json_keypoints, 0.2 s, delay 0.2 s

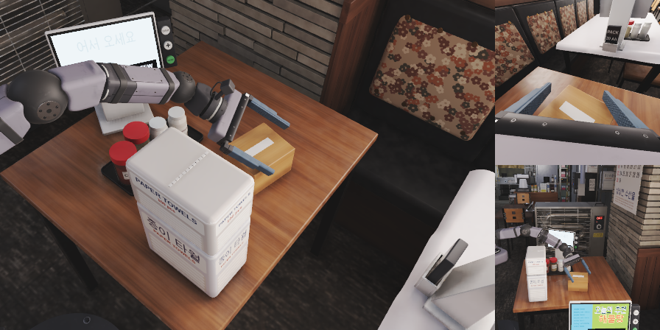R 295 -698 850, -26 -81 -52, -89 41 -19, 128. Camera -358 -509 1611, 62 -11 -78, -12 -99 5
{"arm": {"points": [327.2, -600.4, 912.1, 361.3, -728.5, 864.0, 229.5, -667.5, 835.7]}}

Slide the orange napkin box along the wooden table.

{"arm": {"points": [374.4, -573.7, 912.3, 408.5, -701.7, 864.0, 276.7, -640.6, 835.7]}}
